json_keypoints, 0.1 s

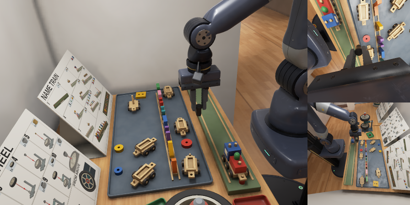R 379 20 178, 1 -1 -100, 100 4 1, 20. Base. Camera 518 661 601, -1 -85 -52, -99 7 -10
{"arm": {"points": [376.9, 21.5, 297.9, 358.5, 19.3, 177.6, 398.8, 20.9, 178.2]}, "base": [0.0, 0.0, 0.000]}

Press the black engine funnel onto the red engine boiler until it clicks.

{"arm": {"points": [352.0, 66.7, 298.6, 338.9, 65.7, 178.5, 367.7, 66.8, 178.8]}, "base": [0.2, -0.2, 0.000]}
